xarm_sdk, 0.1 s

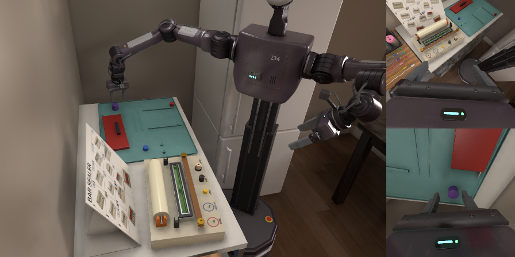R 169 -773 979, -10 -16 -98, 85 -53 0, 56. L 469 216 1288, -2 -67 -74, -100 3 0, 110. Base. Camera 1319 244 1830, -75 -35 -57, -46 89 6
right.set_servo_cartesian([169.2, -773.1, 978.6, -180.0, 10.9, 58.3])
right.set_gripper_position(431)
left.set_servo_cartesian([468.6, 216.0, 1288.1, -180.0, -42.3, -91.8])
left.set_gripper_position(850)
base.move(0.0, 0.0, 0.0)

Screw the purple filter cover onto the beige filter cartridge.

right.set_servo_cartesian([155.7, -806.8, 966.2, -180.0, 11.8, 60.1])
left.set_servo_cartesian([468.5, 216.3, 1288.0, -180.1, -42.4, -91.7])
